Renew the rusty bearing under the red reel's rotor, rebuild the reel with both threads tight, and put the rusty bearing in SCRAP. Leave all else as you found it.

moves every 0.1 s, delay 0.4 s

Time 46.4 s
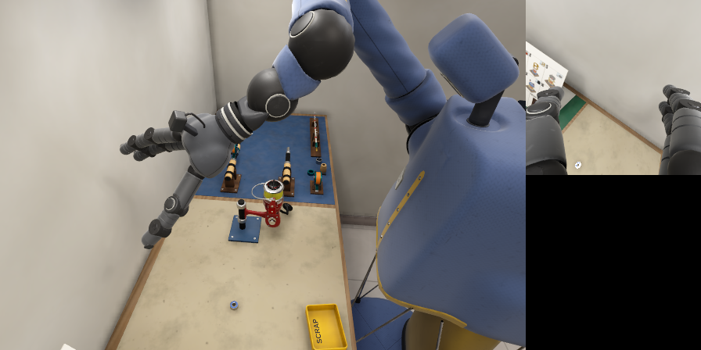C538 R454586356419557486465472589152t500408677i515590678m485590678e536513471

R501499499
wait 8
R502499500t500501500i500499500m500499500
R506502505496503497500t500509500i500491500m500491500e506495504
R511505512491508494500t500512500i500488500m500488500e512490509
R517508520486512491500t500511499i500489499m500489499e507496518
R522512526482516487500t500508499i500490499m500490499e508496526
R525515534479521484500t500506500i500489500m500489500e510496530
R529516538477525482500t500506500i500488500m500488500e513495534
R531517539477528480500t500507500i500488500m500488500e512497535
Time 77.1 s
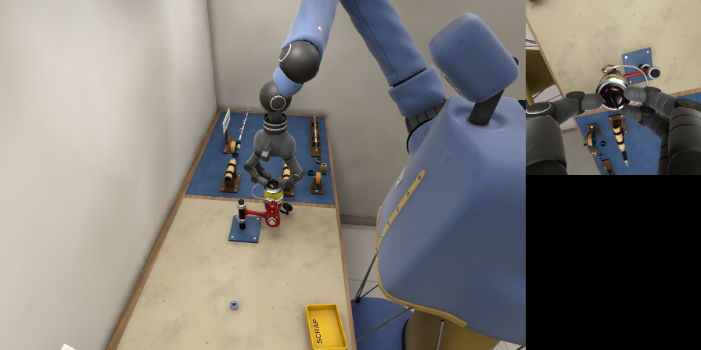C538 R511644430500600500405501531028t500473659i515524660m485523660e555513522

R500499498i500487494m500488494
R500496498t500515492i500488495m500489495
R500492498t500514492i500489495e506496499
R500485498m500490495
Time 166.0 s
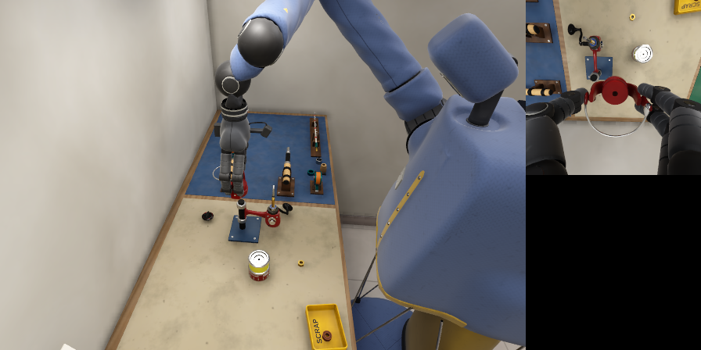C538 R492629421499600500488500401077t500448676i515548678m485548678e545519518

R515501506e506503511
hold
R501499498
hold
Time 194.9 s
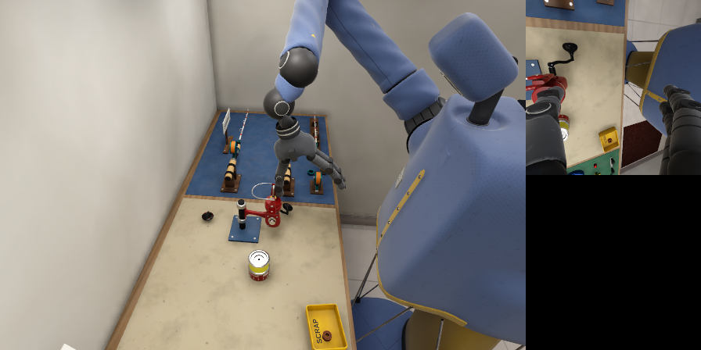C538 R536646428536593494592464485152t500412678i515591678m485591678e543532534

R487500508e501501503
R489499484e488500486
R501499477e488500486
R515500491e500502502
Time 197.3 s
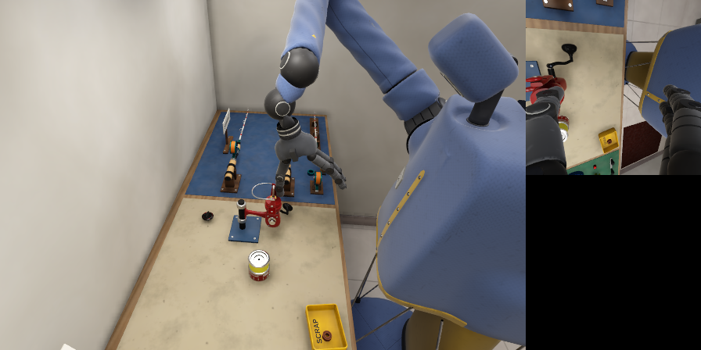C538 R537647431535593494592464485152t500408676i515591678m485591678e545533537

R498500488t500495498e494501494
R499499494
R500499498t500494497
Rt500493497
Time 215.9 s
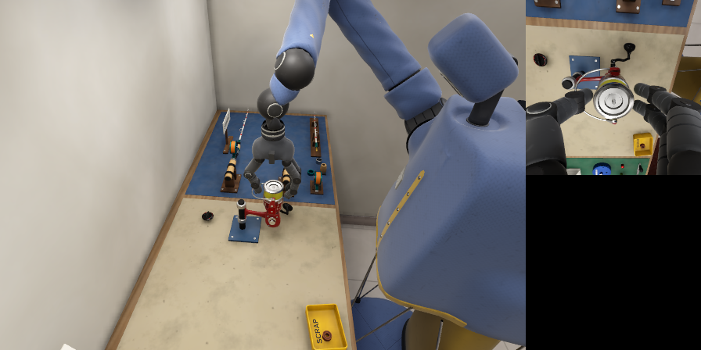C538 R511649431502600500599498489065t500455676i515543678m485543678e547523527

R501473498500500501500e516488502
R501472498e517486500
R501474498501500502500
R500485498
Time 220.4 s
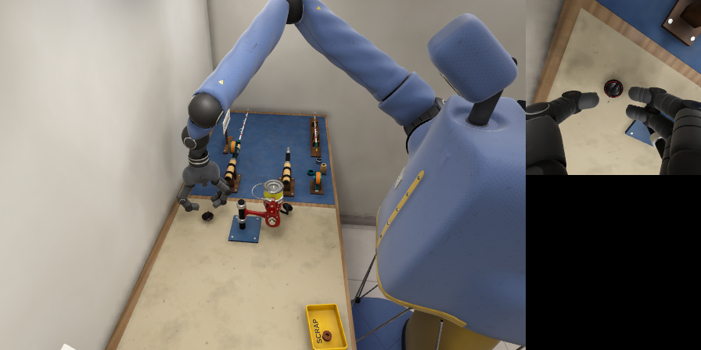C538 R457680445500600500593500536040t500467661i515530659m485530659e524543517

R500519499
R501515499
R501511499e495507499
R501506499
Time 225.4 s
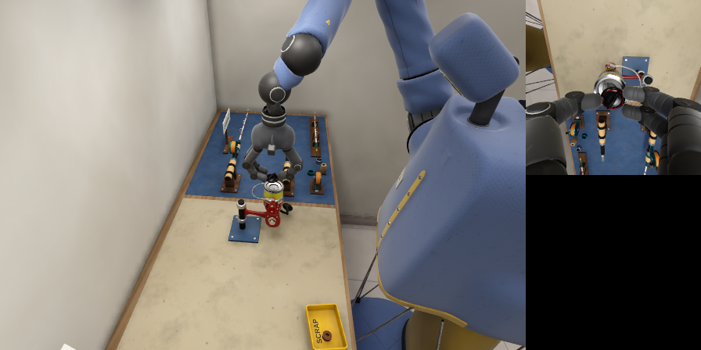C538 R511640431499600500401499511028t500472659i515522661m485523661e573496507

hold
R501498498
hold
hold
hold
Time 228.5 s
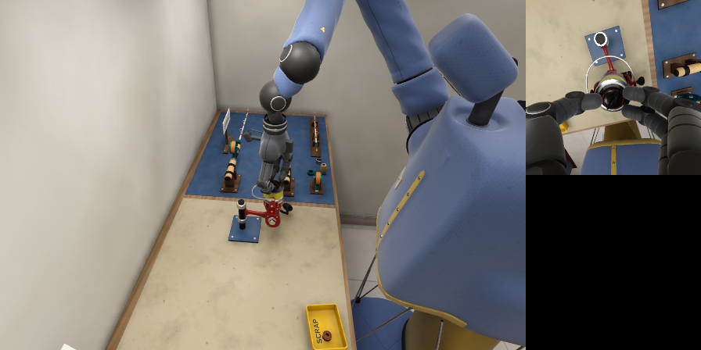C538 R511645431500600500549500587028t500473659i515522661m485524661e562505515

R500499498500548500500e494508507
R500499498501548500500
R500499498501548500500e494507505
R500499498500548500500
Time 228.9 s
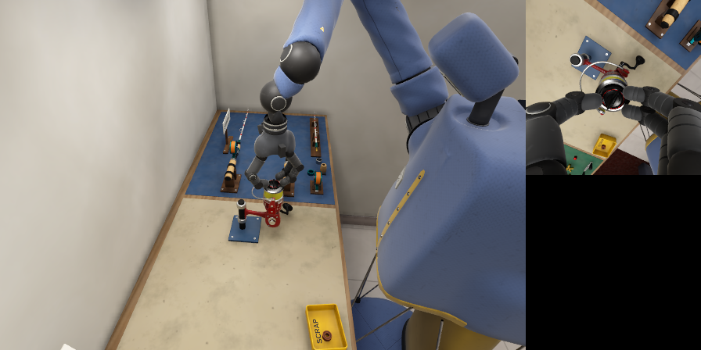C538 R511645431500600500595500532028t500473659i515523661m485524661e560508518

R500499498500548500500e494508507
R499499499500547500500
R500499498500548500500e495507506
R499499499500548500500
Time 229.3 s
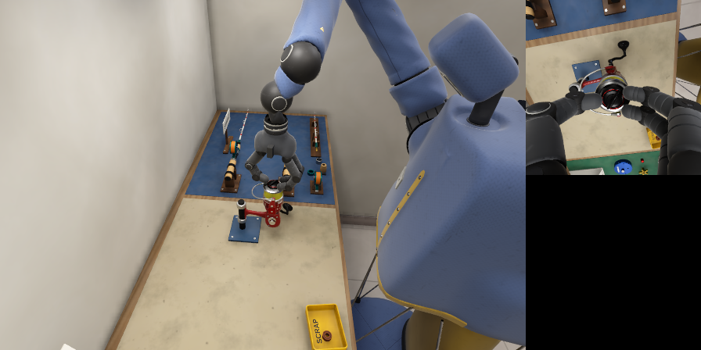C538 R512645430500600500588500452028t500473659i515522661m485524661e557512521

R499499499500548500500e494507505
R499499499500548500500
R499499499500548500500e495507506
R500499499500548500500
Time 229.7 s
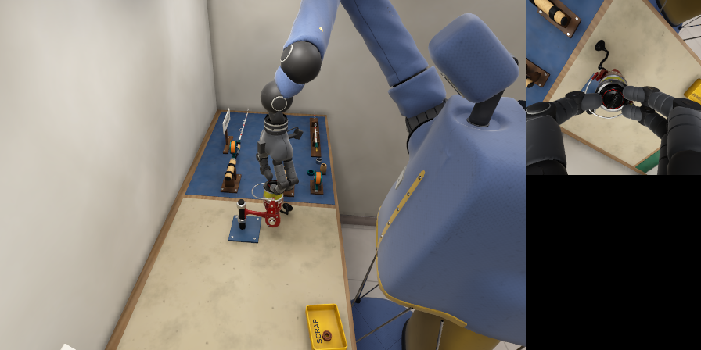C538 R512645430500600500532500405028t500473659i515522661m485524661e554514523

R500499499500548500500e495508506
R500499500500548499500t500514493i500488494m500488494
R500499500500548500500t500505498i500496498m500496498e496507506
R500499500500541500500t500499500i500501500m500501500
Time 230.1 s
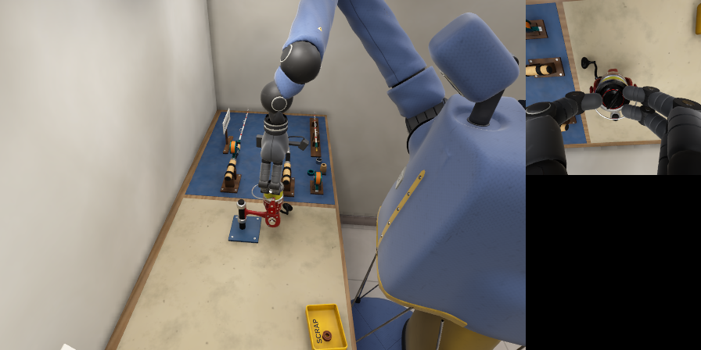C538 R511645430500600500469500405028t500473659i515523661m485524661e553516524

R500499500500507500500t500498500i500502500m500502500
R500499500500471500500t500496500i500504500m500504500e504497499
R501499499500455500500t500495500i500505500m500505500
R502499497500452500500i500507500m500506500e505495497
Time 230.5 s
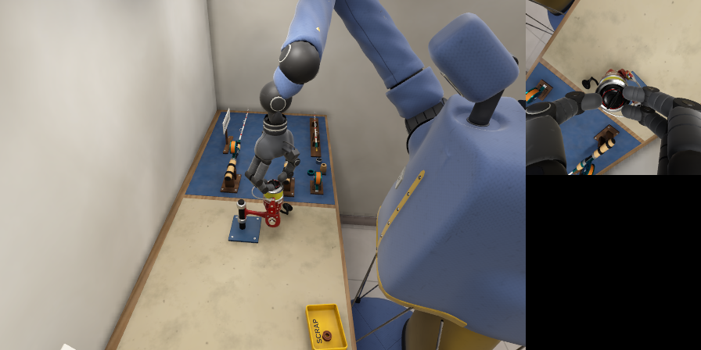C538 R511645430500600500410500457028t500472659i515522661m485524661e550519526

R501499498500452500500
R500499499500452500500t500500499i500503499m500502499e505494497
R500499499500452500500
R501499499500452500500e504494497
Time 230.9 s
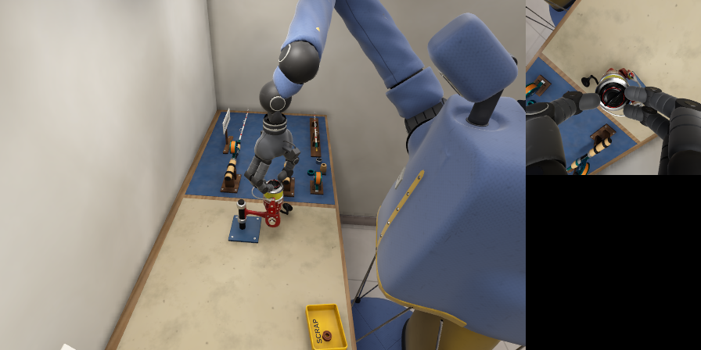C538 R511645430500600500434500425037t500468659i515527661m485528661e552517525

R501499499500452500500
R501499498500452500500e505495497
R501499498500452500500
R501499499500453500500e505494497
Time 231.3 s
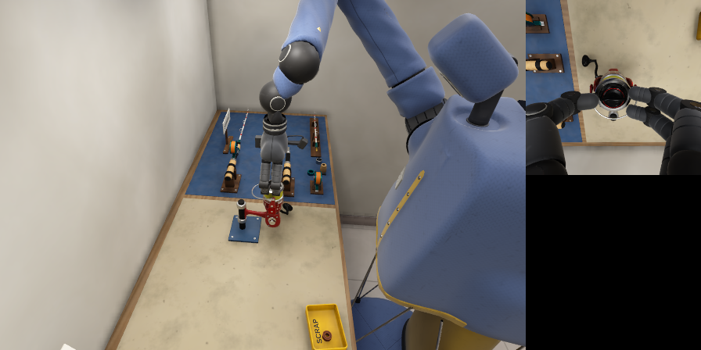C538 R511645430500600500493500400041t500467658i515531660m485531660e553515523

R501499499500453500500
R501499499500452500500e505494497
R500499499500452500500
R500499499500452500500e506494497
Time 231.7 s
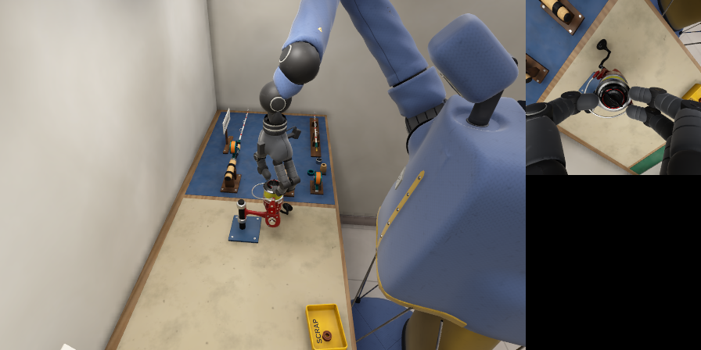C538 R511645430500600500562500422041t500468658i515531660m485531660e556513521

R501499499499452500500
R501498498499453500500e506494497
R501499499500453501500
R501499499500452501500e505494495
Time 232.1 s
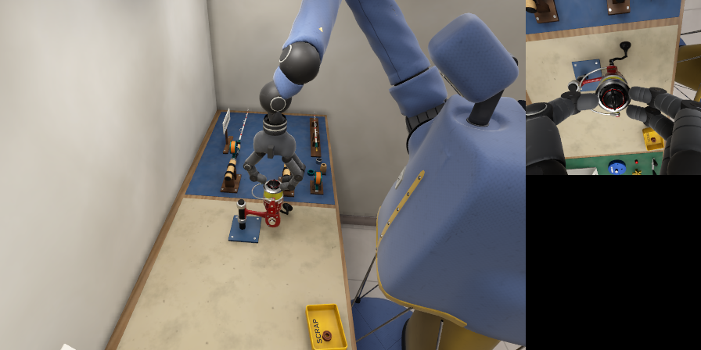C538 R511645430500600500600500493041t500468658i515531660m485531660e558509518

R501499498500452500500
R500499499500452500500e505495495
R500499499500452500500
R501498498500452500500e505495495
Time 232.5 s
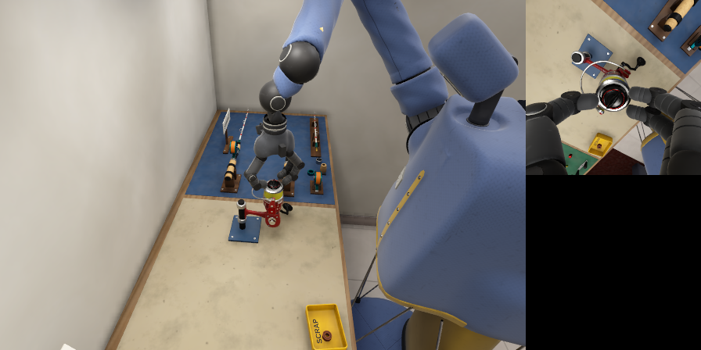C538 R511645431500600500584500554041t500468658i515531660m485531660e560507517

R501499499500453500500
R501499499500453500500e505494495
R500499499499452500500
R501499499500452500500e506494494
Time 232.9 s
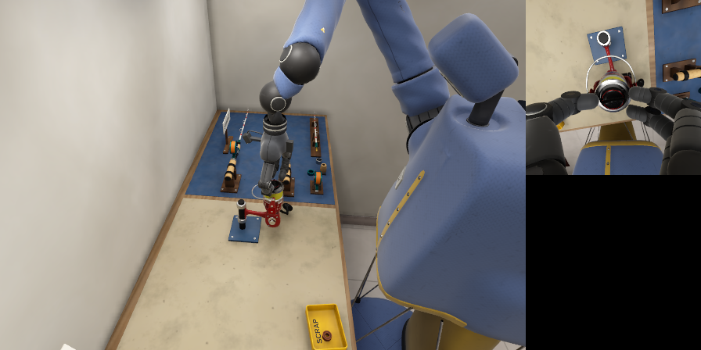C538 R511645430500600500526500597041t500468658i515531660m485531660e563504514

R501499499500452500500
R501499498500452500500t500505500i500496500m500496500e506494493
R500499499500452500500t500506500i500495500m500495500
R501499499500456500500i500495500e505495495
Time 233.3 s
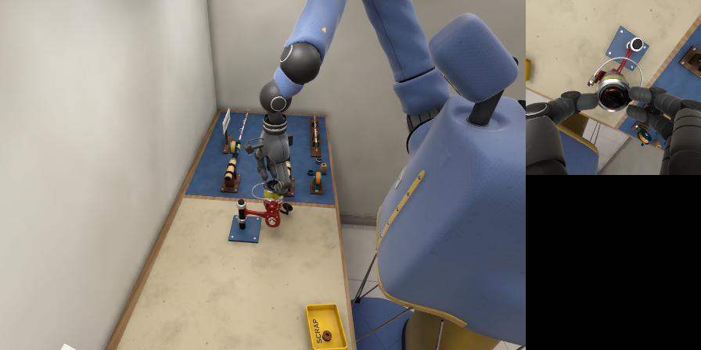C538 R511645430500600500447500584041t500468658i515531660m485531660e566501510

R501499499500473500500t500503500i500495500m500495500
R500499499500491500500t500498500i500495500m500495500
R500499499i500495500m500495500
Ri500499500m500495500
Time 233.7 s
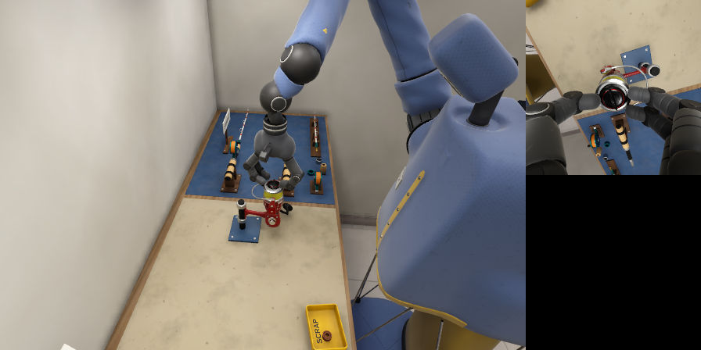C538 R511645430500600500406500535034t500471658i515528660m485528660e568499507

Rt500501500m500499500
Rt500508497i500495497m500495497
Rt500515494i500489495m500490495
Rt500518491i500485493m500486493
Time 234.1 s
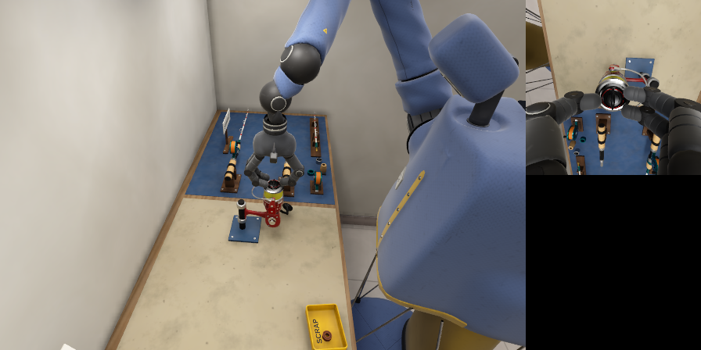C538 R511645430500600500401500512029t500471659i515523660m485522660e569498506

R501499498500511500500
R501499498500530500500t500518491i500484493m500484493e495504506
R501499498500543500500
R501500498500547501500m500484492e494507508
R500500498501548501500
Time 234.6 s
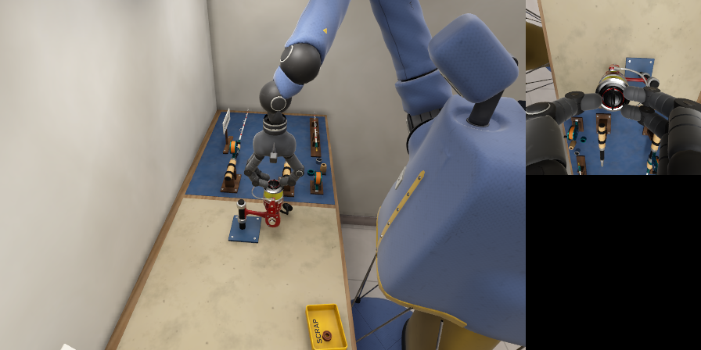C538 R511645430500600500402500519028t500472659i515523660m485523660e568498507

R500500498501548500500e493507508
R500500498500548500500
R500500498500548500500e493507508
R500500498500548500500
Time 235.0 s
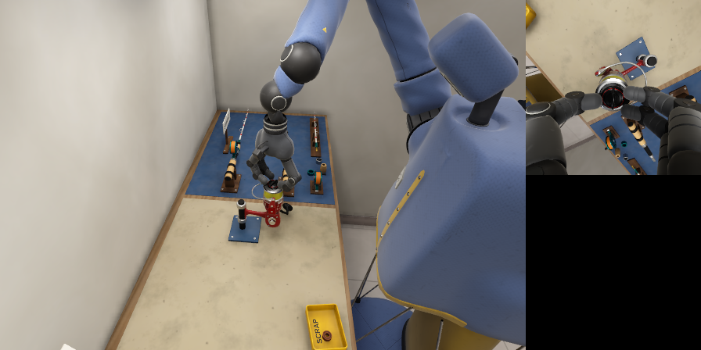C538 R511645431500600500429500570028t500472659i515523661m485523661e567500509

R500500498501548500500e493507507
R500500499501548500500
R500500498501548500500e494507507
R500500499500547500500
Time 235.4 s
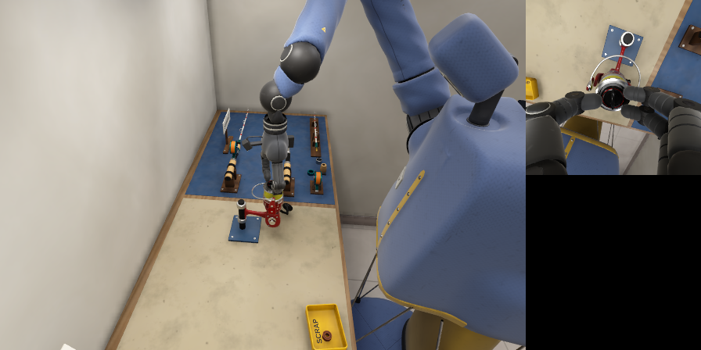C538 R511645430500600500504500600028t500473659i515523661m485523661e564503514

R500500499501548500500e493507506
R500500499501548500500
R500500499501548500500e494506506
R500500499500548500500
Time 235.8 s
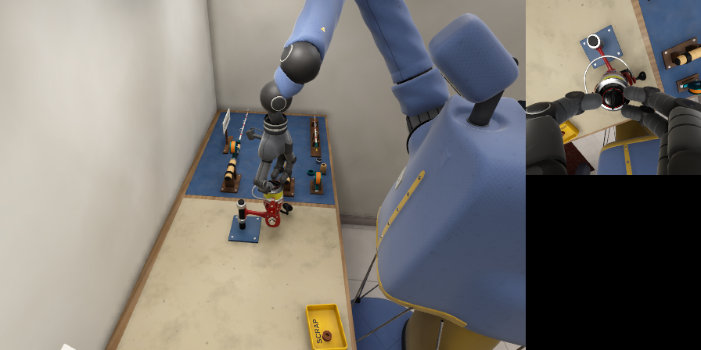C538 R512645430500600500569500572028t500473659i515523661m485523661e561506517

R500500499500548500500e493507506
R500500499500548500500
R500500499501548499500e493508505
R500500499500547499500
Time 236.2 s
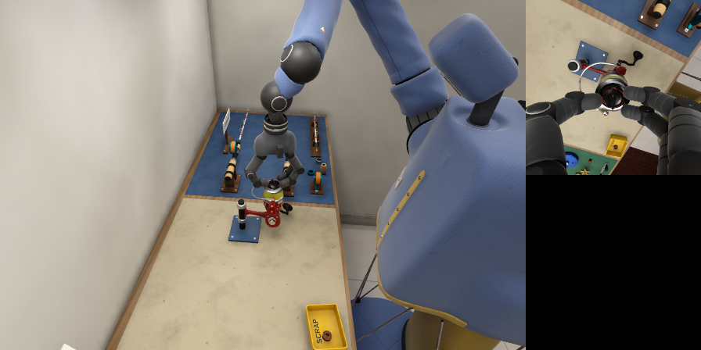C538 R511645430500600500599500516028t500473659i515523661m485523661e560508518

R500500499500547500500e495508507
R500500500500548500500
R500500499500548500500e494507506
R501500499500547500500
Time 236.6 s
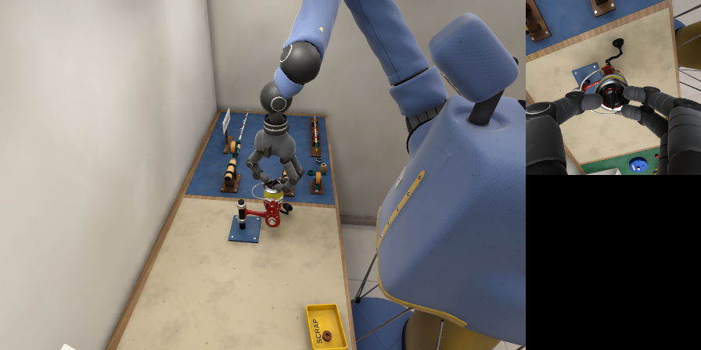C538 R511645430500600500584500446028t500473659i515523661m485523661e557511520

R501500499500548500500e494508506
R501500499500548500500
R501500499500547500500e495508506
R501500499500547500500
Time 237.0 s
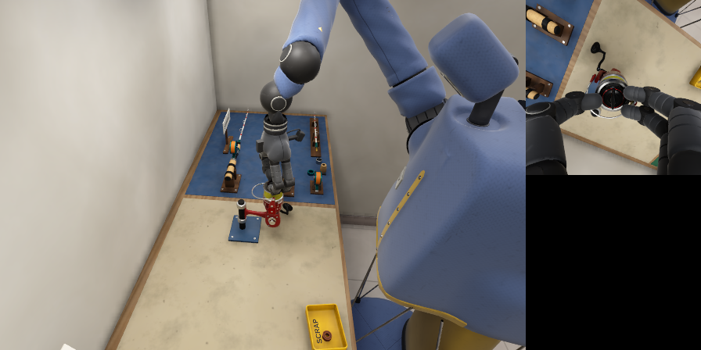C538 R511645430500600500518500402028t500473659i515523661m485523661e554514523

R501500499500548500500e495508506
R501500499500548500500t500510496i500491496m500492496
R501500499500547500500t500501500i500499500m500499500e495508506
Rt500498500i500501500m500502500
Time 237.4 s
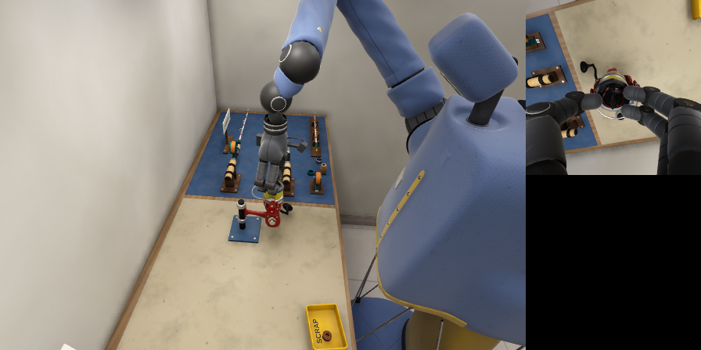C538 R511645430500600500456500410028t500473659i515523661m485523661e553516524

R501500499500487500500t500497500i500503500m500503500
R501500499500460500500t500495500i500505500m500505500e503497499
R501499498500452500500t500495500i500507500m500507500
R501499498500452500500t500498499i500505499m500506499e505494497
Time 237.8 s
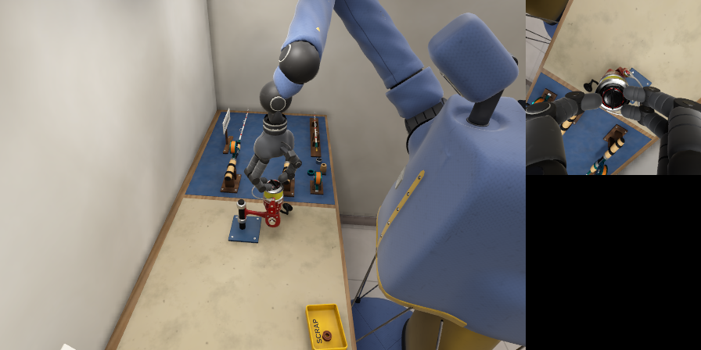C538 R511645430500600500409500460028t500472659i515524661m485523661e550519526

R500499499500452500500m500503499
R500498499500452500500e506494498
R501499499500453500500
R501499499500452500500e505494497
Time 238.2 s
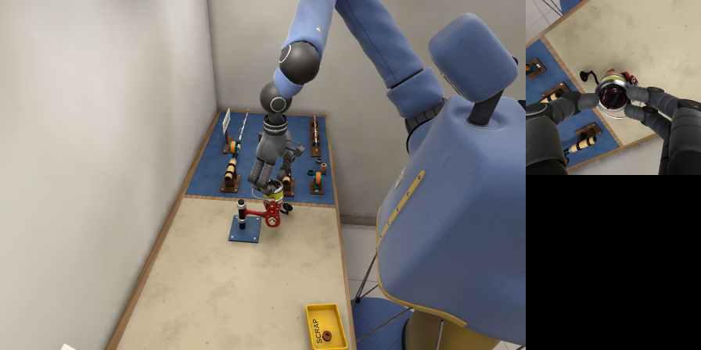C538 R511645430500600500453500412040t500467659i515530661m485530661e552517524

R501499499500452500500
R501499498500452500500e505494497
R501499498500452500500
R500499499500452500500e505495497
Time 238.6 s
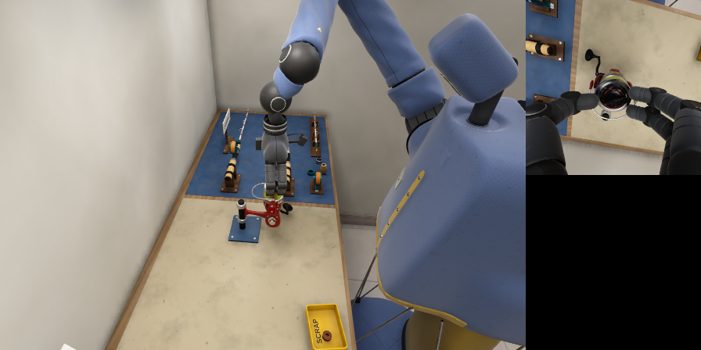C538 R511645431500600500524500403041t500467658i515531660m485530660e554514523

R500499499500452500500
R501499499500452500500e505494497
R501499499500453500500
R501499498500453500500e505494497
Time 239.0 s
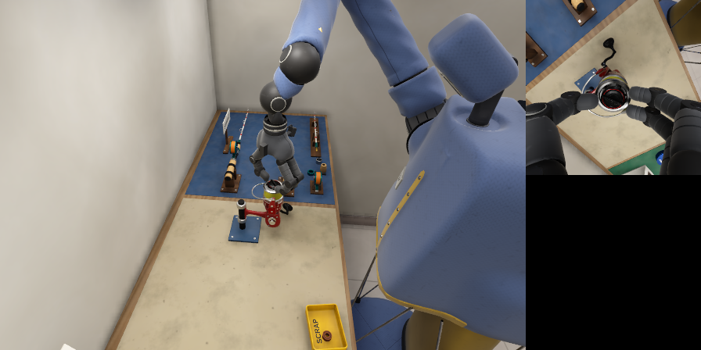C538 R511645430500600500583500445041t500467658i515531660m485530660e556512520

R500499499499452500500
R501499499499452500500e506494496
R501499499500452500500
R501499498500452501500e505494494
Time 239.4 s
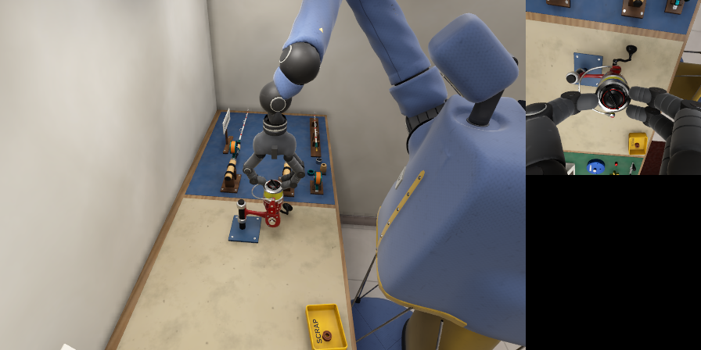C538 R511645430500600500600500506041t500467658i515531660m485530660e558509519

R500499498500452501500
R500498499500453500500e505495496
R501499499500453500500
R501499499500452500500e505495495
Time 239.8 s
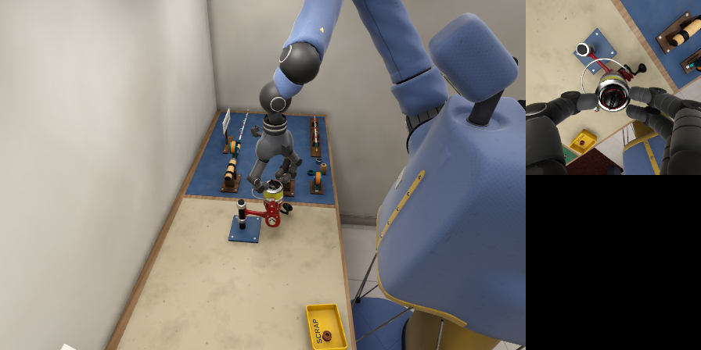C538 R511645430500600500563500578041t500467658i515531660m485530660e561506515

R501499499500452500500
R500499499500452500500e506494495
R500499499500452500500
R501499498500452500500e505494494
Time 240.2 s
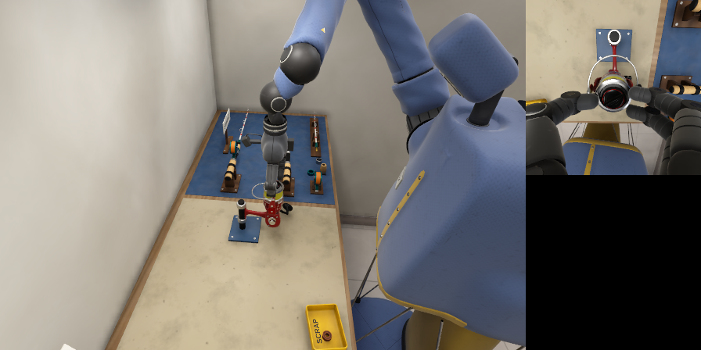C538 R511645430500600500495500600041t500467658i515531660m485530660e564503513

R501499499499452500500
R501499499500453500500t500507501i500495500m500495500e505495495
R501499499500453500500e506494492
R501499498500463500500t500505500i500495500m500495500
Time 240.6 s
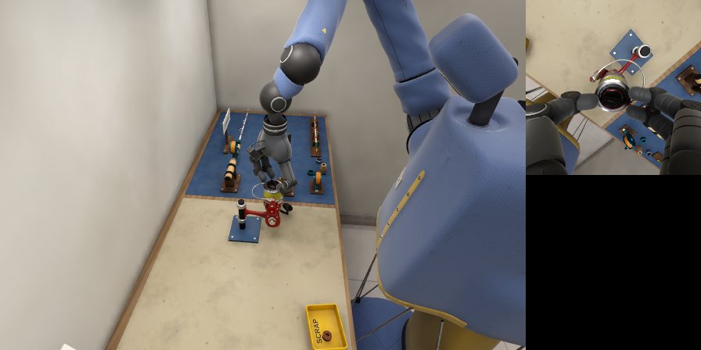C538 R511645430500600500436500577041t500467658i515531660m485530660e565501510

R500498498500482500500t500498500i500495500m500495500
Ri500495500m500495500
Ri500495500m500495500
Ri500495500m500499500
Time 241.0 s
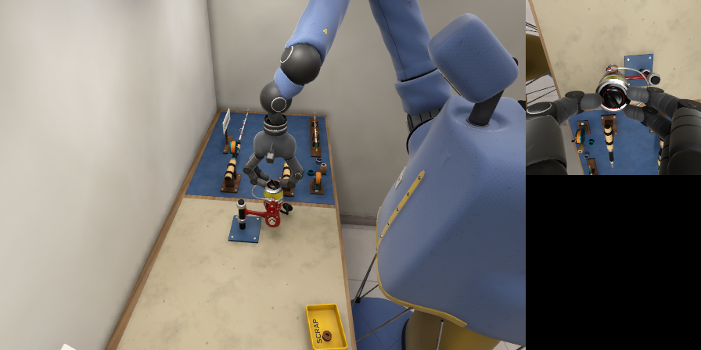C538 R511645430500600500401500516031t500473659i515527660m485526660e568498507

Rt500503499i500499499m500498499
R502500499t500509496i500495497m500494497
Rt500515493i500490494m500489494
R502499499500505500500t500518491i500486493m500485493
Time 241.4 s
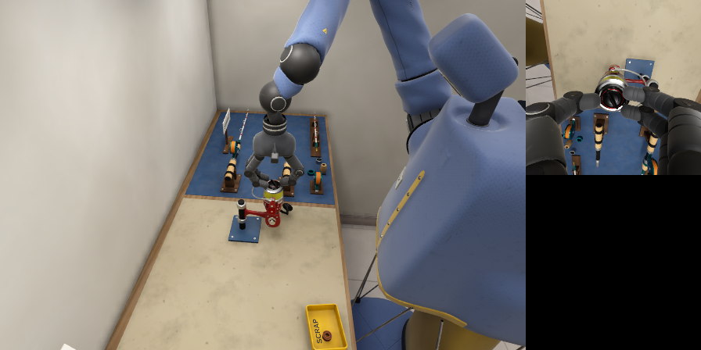C538 R511645430500600500400500507028t500471659i515522661m485522660e569498506

R501499499500523500500e497503504
R501500499500540500500t500519490i500484492m500484492
R501500499500547500500e493507509
R501500499500548500500
R501500498501548500500e493507508
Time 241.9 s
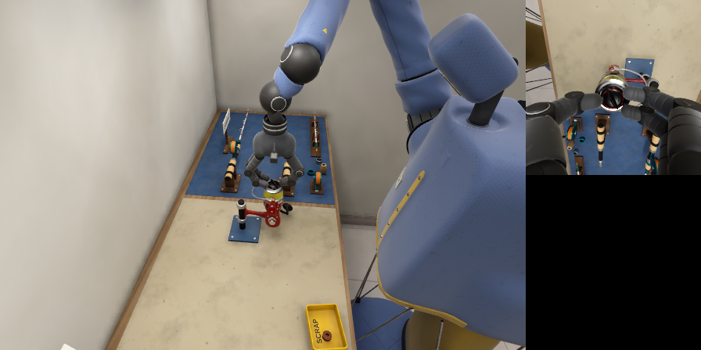C538 R511645430500600500401500515028t500472659i515523660m485522660e569498507

R501500498501548500500
R501500498501548500500e493507508
R501500498500548501500
R501500498501548501500e494506507
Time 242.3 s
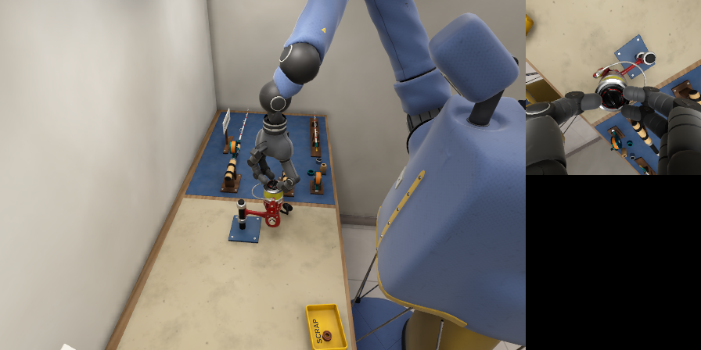C538 R511645431500600500435500576028t500472659i515523660m485523660e566500510

R501500498501548500500
R500500498500548500500e493507506
R500500498500548500500
R500500498501547500500e493507506
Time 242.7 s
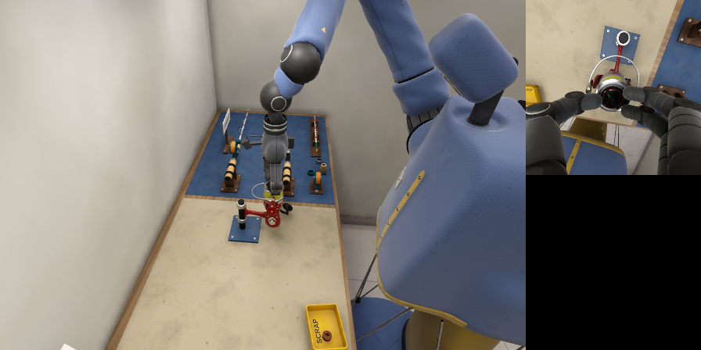C538 R511645431500600500503500600028t500472659i515523661m485523661e564503513

R500500498501548500500
R500500498500548500500e494507506
R500500498500547500500
R500500498501548500500e493507506
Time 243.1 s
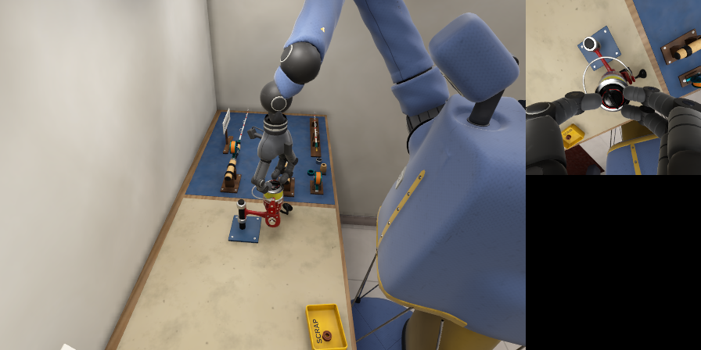C538 R511645431500600500576500566028t500472659i515523661m485523661e561507517

R500500499500548500500
R500500499500548500500e494508507
R499500499500548499500
R500500499500548499500e494507505
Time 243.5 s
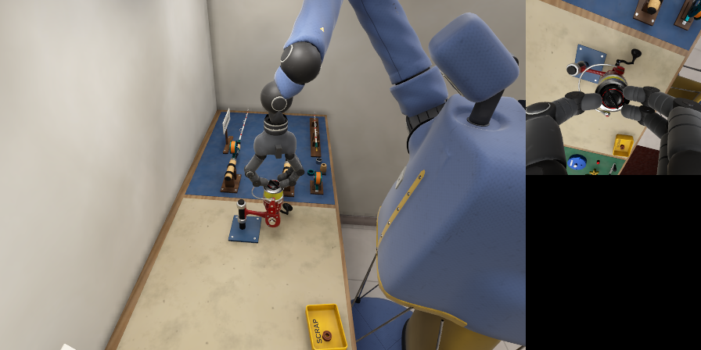C538 R512645430500600500600500507028t500472659i515523661m485523661e559509518

R500500499500548500500
R500500499501548500500e494508505
R500500499501548500500
R500500499500548500500e494508506
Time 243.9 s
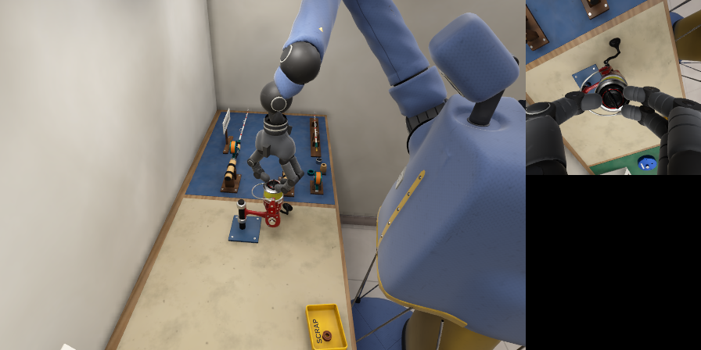C538 R511645430500600500573500431028t500473659i515523661m485523661e556512521

R500500499500548500500
R500500499500548500500e495508506
R500500500500548500500
R500500500500548500500e495508506
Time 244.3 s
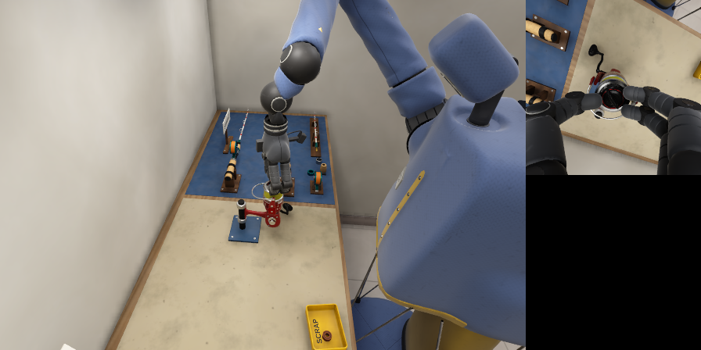C538 R511645430500600500517500401028t500472659i515523661m485523661e554514522

R500500499500548500500t500513494i500488495m500488495
R501500499500548500500t500504499i500496499m500496499e495508505
R501500499500538500500t500499500i500501500m500501500
R501500499500503500500t500497500i500503500m500503500
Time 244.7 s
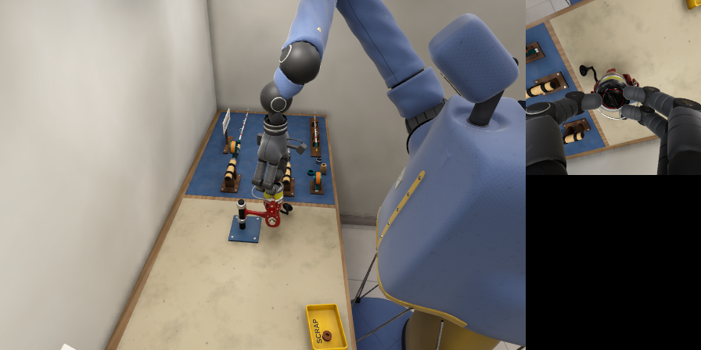C538 R511645430500600500438500421028t500472659i515523661m485523661e552518525

R501500499500469500500t500496500i500504500m500504500e502497499
R501499499500455500500t500494500i500508500m500508500
R501499498500452500500t500497500e505495497
R500499499500452500500i500504499m500504499
